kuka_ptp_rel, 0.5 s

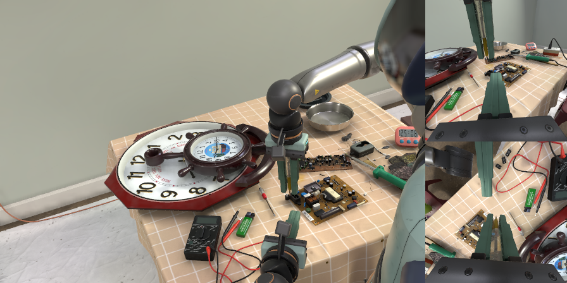R joints 107 66 -102 126 -83 89 -33, 347 -264 654, 0 -1 -100, 100 3 0, 12. L joints 57 15 -96 105 -14 -11 -109, 321 -215 617, 12 -98 -16, -99 -13 1, 0. Torso joints 24. Camera 115 408 1247, 44 -72 -53, -89 -44 -14

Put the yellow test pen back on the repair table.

R: PTP_REL {A1 -0.61, A2 -4.02, A3 1.08, A4 3.20, A5 0.77, A6 -0.72, A7 4.61}
R: GRIP(0.0)
L: PTP_REL {A1 -9.90, A2 5.01, A3 10.04, A4 -0.76, A5 -5.64, A6 12.99, A7 -2.33}
